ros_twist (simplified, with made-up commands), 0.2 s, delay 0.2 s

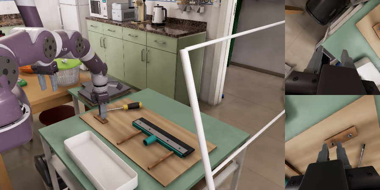R 496 126 55, -1 -1 -100, 31 95 -1, 22. L 329 295 185, 0 0 -100, 60 -80 0, 46. Base. Camera 21 -712 616, 59 68 -44, 75 -66 -1

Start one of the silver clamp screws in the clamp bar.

right_twist: {linear: {x: 0.000, y: -0.001, z: -0.005}, angular: {x: 0.00, y: 0.00, z: 0.00}}
right_gripper: {position: 0.022}
left_twist: {linear: {x: 0.000, y: 0.000, z: 0.000}, angular: {x: 0.00, y: 0.00, z: 0.00}}
left_gripper: {position: 0.046}
cmd_vel: {linear: {x: 0.000, y: 0.000}, angular: {z: 0.00}}
